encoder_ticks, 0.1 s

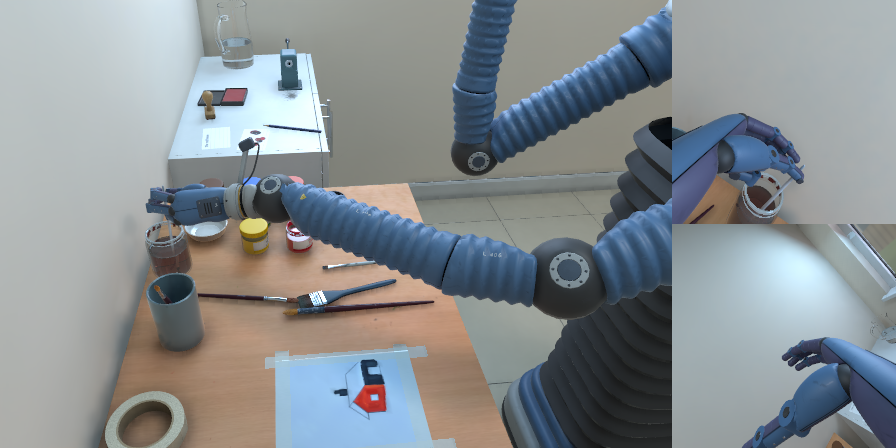R joints 51 6 9 136 6 -89 84, 662 -300 631, 84 54 4, 53 -84 11, 116, tips 15 -27 139, 23 111 142, 6 111 142, -11 111 137. L joints 66 3 -58 48 -16 -28 141, 1120 -104 174, 65 -71 -29, -76 -64 -13, 7, tips 15 -29 144, 24 -51 142, 6 -51 142, -9 -35 59. Torso joints 347. Camera 879 767 719, -8 -80 -59, -100 10 0
2634,2117,2147,3593,2120,1036,3006,116,15,-27,139,23,111,142,6,111,142,-11,111,137,2803,2086,1391,2592,1866,1734,3657,7,15,-29,144,24,-51,142,6,-51,142,-9,-35,59,347

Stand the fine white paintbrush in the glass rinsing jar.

2633,2118,2148,3593,2120,1036,3006,116,15,-27,139,23,111,142,6,111,142,-11,111,137,2780,2148,1389,2728,1919,1669,3612,25,15,-18,144,24,-62,142,6,-62,142,-9,-33,66,347
